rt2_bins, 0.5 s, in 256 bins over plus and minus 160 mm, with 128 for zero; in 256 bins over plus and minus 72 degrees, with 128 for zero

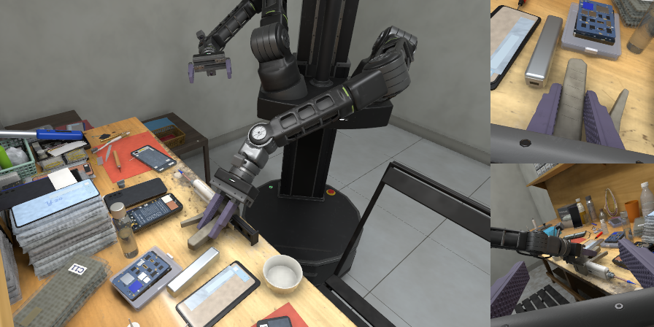R 181 -380 244, 97 22 -7, 22 -97 -10, 110. L 633 -298 31, 66 -43 -61, -55 -84 0, 28. Camera 1136 -153 599, -81 -9 -58, -12 99 1

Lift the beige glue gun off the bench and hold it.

0 128 129 128 128 128 128 93 126 129 137 128 128 128 254
